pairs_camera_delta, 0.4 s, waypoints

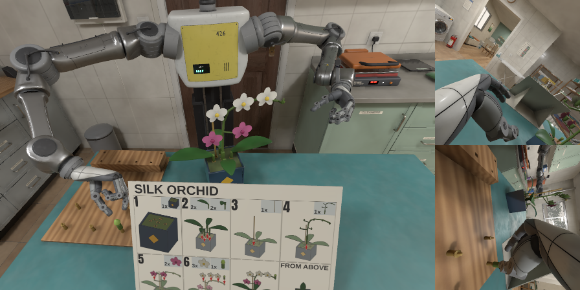R -290 181 621, 32 95 3, 91 -31 29, 12, tips 15 30 134, 16 71 135, 7 47 80, -11 43 71. L 357 -108 727, -86 50 -13, -43 -55 71, 61, tips 12 -12 134, 25 -90 135, 6 -89 135, -11 -44 71. Base. Camera 593, -5 -77 -63

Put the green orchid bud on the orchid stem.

R: position x=-7 y=+19 z=+3 rotation rx=-2.3 ry=-0.4 rz=+0.1 thumb thumb_x=+0 thumb_y=+0 thumb_z=+0 index index_x=-1 index_y=+0 index_z=+0 middle middle_x=+0 middle_y=+0 middle_z=+0 ring ring_x=+0 ring_y=+0 ring_z=+0 | L: position x=+1 y=+0 z=+0 rotation rx=+0.1 ry=-0.3 rz=+0.4 grip=+1 thumb thumb_x=+0 thumb_y=+0 thumb_z=+0 index index_x=+0 index_y=+0 index_z=+0 middle middle_x=+0 middle_y=+0 middle_z=+0 ring ring_x=+0 ring_y=+0 ring_z=+0 | base forward=+0 left=+0 turn_left=+0.0
